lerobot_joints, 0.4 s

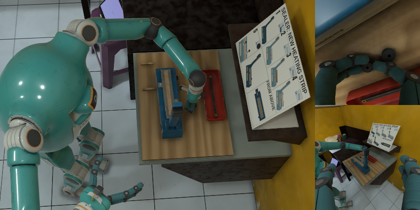R joints 51 72 21 97 131 -87 66, 412 -277 547, 24 93 -30, 97 -26 -4, 126, tips 0 -75 146, 12 74 147, -12 74 147. L joints 56 54 -46 84 -113 86 120, 512 297 19, 0 0 -100, 10 100 0, 13, tips 0 18 129, 12 -5 129, -12 -17 131. Torso joints 462. Base. Camera 634 -633 1816, -14 43 -89, 94 34 2
{"right_j1.pos": 51.4, "right_j2.pos": 71.8, "right_j3.pos": 20.6, "right_j4.pos": 97.4, "right_j5.pos": 131.3, "right_j6.pos": -87.3, "right_j7.pos": 65.7, "right_grip.pos": 100, "right_thumb_x.pos": 0.0, "right_thumb_y.pos": -74.9, "right_thumb_z.pos": 145.6, "right_index_x.pos": 11.5, "right_index_y.pos": 73.6, "right_index_z.pos": 146.7, "right_middle_x.pos": -11.5, "right_middle_y.pos": 73.6, "right_middle_z.pos": 146.7, "left_j1.pos": 56.3, "left_j2.pos": 54.1, "left_j3.pos": -46.3, "left_j4.pos": 84.5, "left_j5.pos": -113.0, "left_j6.pos": 85.9, "left_j7.pos": 120.0, "left_grip.pos": 10, "left_thumb_x.pos": 0.0, "left_thumb_y.pos": 18.2, "left_thumb_z.pos": 129.2, "left_index_x.pos": 11.5, "left_index_y.pos": -5.4, "left_index_z.pos": 129.1, "left_middle_x.pos": -11.5, "left_middle_y.pos": -17.3, "left_middle_z.pos": 130.7, "t1.pos": 462.3, "forward.pos": 0.0, "left.pos": 0.0, "turn_left.pos": 0.0}

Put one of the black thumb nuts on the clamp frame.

{"right_j1.pos": 51.4, "right_j2.pos": 71.8, "right_j3.pos": 20.6, "right_j4.pos": 97.4, "right_j5.pos": 131.3, "right_j6.pos": -87.4, "right_j7.pos": 65.7, "right_grip.pos": 100, "right_thumb_x.pos": 0.0, "right_thumb_y.pos": -74.9, "right_thumb_z.pos": 145.6, "right_index_x.pos": 11.5, "right_index_y.pos": 73.6, "right_index_z.pos": 146.8, "right_middle_x.pos": -11.5, "right_middle_y.pos": 73.6, "right_middle_z.pos": 146.8, "left_j1.pos": 57.7, "left_j2.pos": 56.2, "left_j3.pos": -44.3, "left_j4.pos": 88.5, "left_j5.pos": -110.9, "left_j6.pos": 89.8, "left_j7.pos": 125.7, "left_grip.pos": 0, "left_thumb_x.pos": 0.0, "left_thumb_y.pos": 12.6, "left_thumb_z.pos": 127.0, "left_index_x.pos": 11.5, "left_index_y.pos": -3.7, "left_index_z.pos": 128.8, "left_middle_x.pos": -11.5, "left_middle_y.pos": -11.3, "left_middle_z.pos": 128.7, "t1.pos": 462.3, "forward.pos": 0.0, "left.pos": 0.0, "turn_left.pos": 0.0}
